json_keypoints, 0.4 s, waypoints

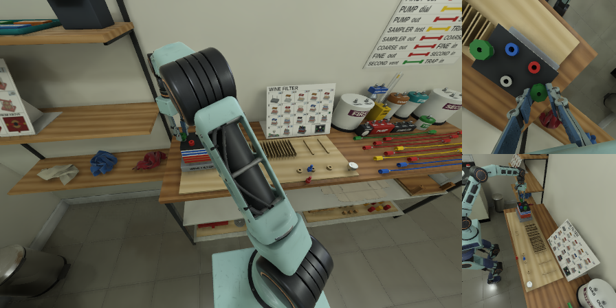R 564 269 199, 0 0 -100, -81 58 0, 32. Base. Camera -1 124 638, 68 -9 -73, -14 -99 0
{"arm": {"points": [564.7, 268.5, 319.0, 585.7, 253.8, 198.9, 543.2, 284.2, 199.1]}, "base": [0.0, 0.0, 0.000]}

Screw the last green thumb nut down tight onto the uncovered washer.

{"arm": {"points": [565.3, 266.8, 316.8, 591.7, 249.4, 196.7, 538.3, 284.8, 196.9]}}
